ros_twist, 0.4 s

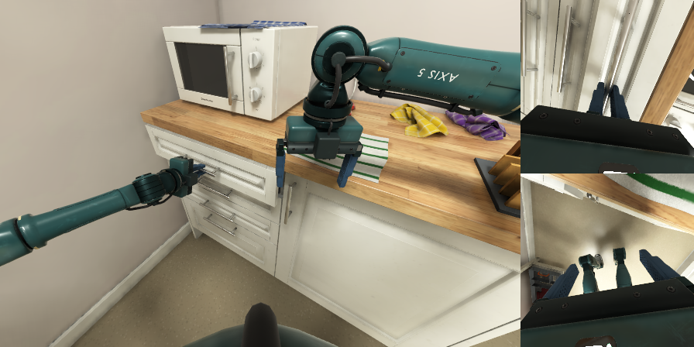R 405 -98 189, 0 0 -100, 0 -100 0, 110. L 643 204 36, 87 -32 -37, 34 -15 93, 13. Base. Head 0 38. Camera 116 0 430, 79 0 -62, 0 -100 0

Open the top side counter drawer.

right_twist: {linear: {x: 0.000, y: 0.000, z: 0.000}, angular: {x: 0.00, y: 0.00, z: 0.00}}
right_gripper: {position: 0.110}
left_twist: {linear: {x: -0.092, y: 0.055, z: 0.002}, angular: {x: 0.00, y: 0.00, z: 0.00}}
left_gripper: {position: 0.000}
cmd_vel: {linear: {x: -0.001, y: 0.000}, angular: {z: 0.001}}
head: {pan: 0.00, tilt: 0.00}
